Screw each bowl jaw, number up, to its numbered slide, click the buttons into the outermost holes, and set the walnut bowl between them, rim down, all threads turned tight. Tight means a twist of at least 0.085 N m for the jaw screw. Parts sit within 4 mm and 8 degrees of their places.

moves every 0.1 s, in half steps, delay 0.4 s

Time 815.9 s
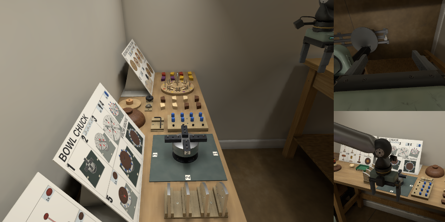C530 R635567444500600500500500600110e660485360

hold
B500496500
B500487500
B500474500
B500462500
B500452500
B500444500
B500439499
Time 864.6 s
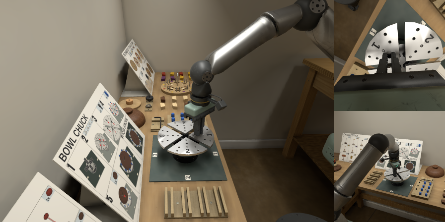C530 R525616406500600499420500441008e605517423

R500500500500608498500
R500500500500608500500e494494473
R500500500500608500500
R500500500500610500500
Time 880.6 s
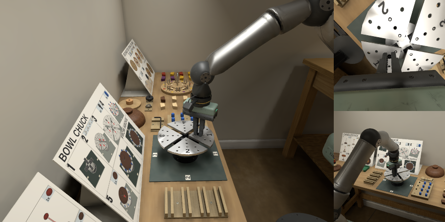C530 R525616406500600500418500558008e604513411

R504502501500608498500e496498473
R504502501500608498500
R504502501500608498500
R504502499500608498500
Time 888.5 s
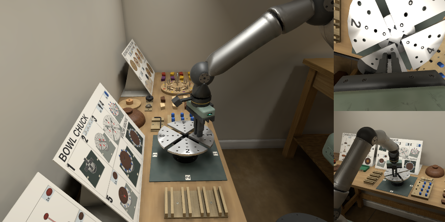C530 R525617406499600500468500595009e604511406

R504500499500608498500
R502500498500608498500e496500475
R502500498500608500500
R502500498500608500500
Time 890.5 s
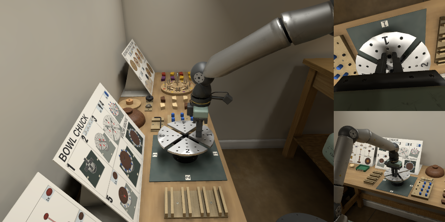C530 R526617406500600500487500401014e599514375

R500500500500454500500
R500500500500408500500
R500500502500398500500
R498500500500406500500
R500500500500436500500
R500500500500468500486
R500500500500486500500
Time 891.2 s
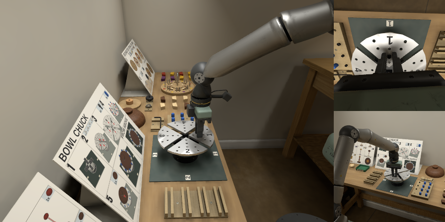C530 R526617406500600500522500402014e599513378

hold
hold
R500500500500542500500
R500500500500586500500e497504481
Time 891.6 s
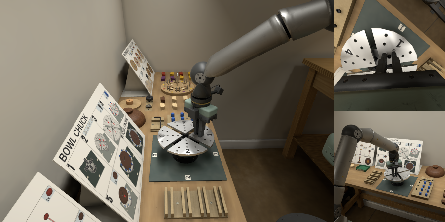C530 R526617406500600500566500425009e600512382

R500500498500598500500
R500500500500592500500
R498500500500566500500
R498500500500540500510
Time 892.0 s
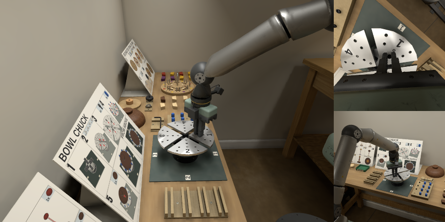C530 R526617406500600500558500419009e600512381

R500500500500520500505
hold
R502500500502502500500
R500500500
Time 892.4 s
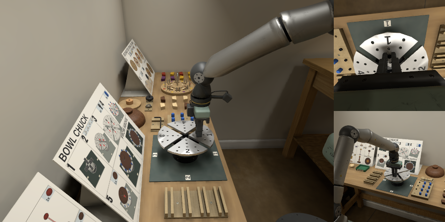C530 R526617406500600500497500400009e599514376

hold
hold
hold
hold
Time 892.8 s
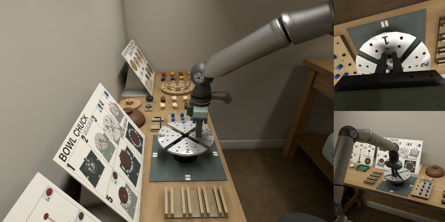C530 R526617406500600500487500401014e599514375

R500492500
R502484502500492500500
R503476517500460500500
R506472534498424500500
R511476553498404500500
R512486563500398500508
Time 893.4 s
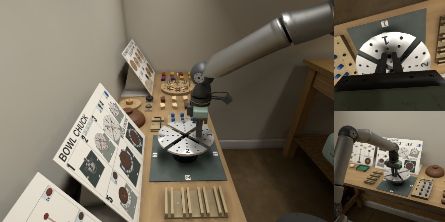C530 R526616406500600500487500401014e599514375

R509496568500396500500
R507502568500394500500
R506510570500394500500
R503518567500394500500
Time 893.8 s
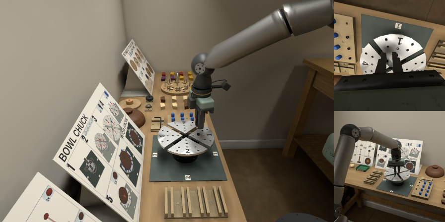C530 R527611413500600500536500407014e601510383

R499528565500394500500
R498532562500394500500
R494542558500394500500
R491550553500396500500
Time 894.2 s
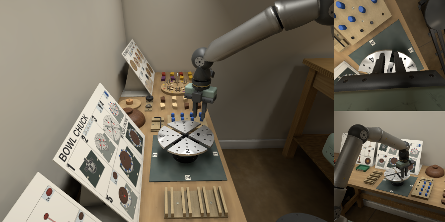C530 R529611428500600500593500462022e602510396

R491554541500406500500
R493552529500420500500
R495544515500442500500
R499530508500466502500
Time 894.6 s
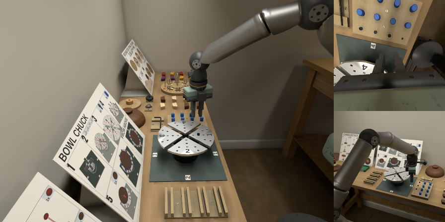C530 R528618442500600500591500542022e600516410

R500514502500484502500
hold
hold
hold
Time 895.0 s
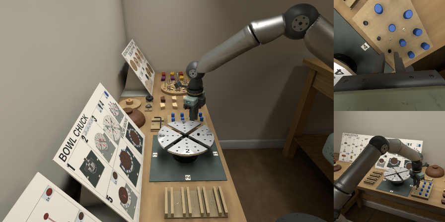C530 R526630449501600500551500586022e597524419

hold
R500512500
R500522502
R500520502e496512510
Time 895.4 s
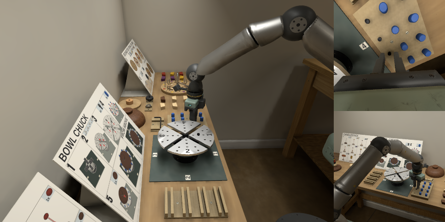C530 R526632449500600500544500590022e597525420

R500510500e499506508
R500504500e500502502
Re498502500
R500500500500500500478
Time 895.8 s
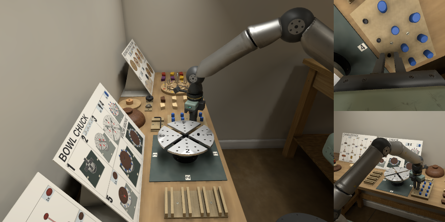C530 R526635449500600500544500590022e597526421

hold
hold
hold
hold
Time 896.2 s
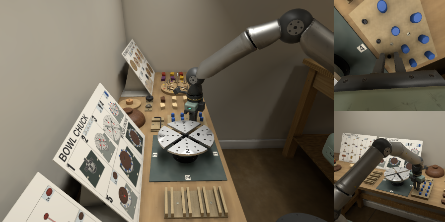C530 R526635449500600500545500590022e596527421

hold
R500490500
R498480500500496500500
R492462499500478500500
R481448495500452500500
R468440484500424500500
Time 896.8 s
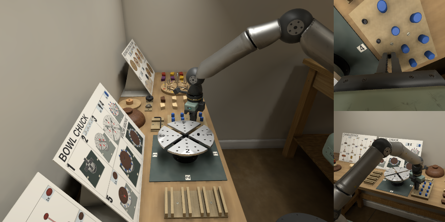C530 R526635449500600500545500590009e597527421

R455438476500402500500
R452442470500392500500
R459448467500390500500
R466452464500392500500
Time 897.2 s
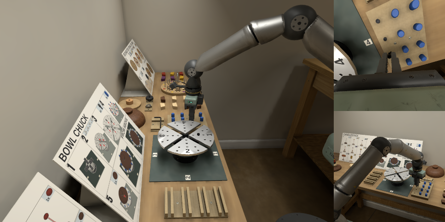C530 R523626448500600500519500598009e598525422

R470458460500392500500
R477468458500390500500
R485476455500390500500
R494484452500392500500
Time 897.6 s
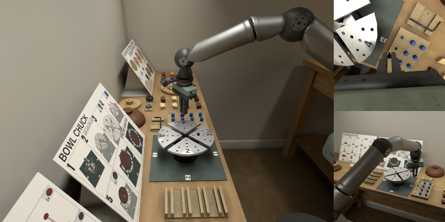C530 R514613441500600500441500581009e598526422

R502492452500392502500e509492508
R508502451500390502500e512492514
R514510454500394500500
R515520460500404500500
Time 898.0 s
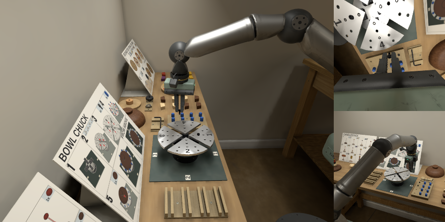C530 R509606431500600500400500510009e597527422

R517524470498418500500
R511522482498440500500
R506516491500464500500
R502508498500484500500
